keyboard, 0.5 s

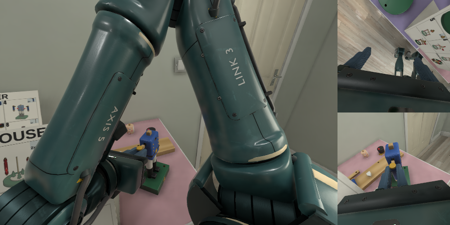R -79 234 254, 23 43 87, 97 0 -26, 14. L -504 126 -85, 0 100 0, 62 0 78, 110. Base. Head -52 25. Camera 404, 0 42 91, 100 0 0

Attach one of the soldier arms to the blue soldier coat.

R> d2 f1 w6 q1 x14
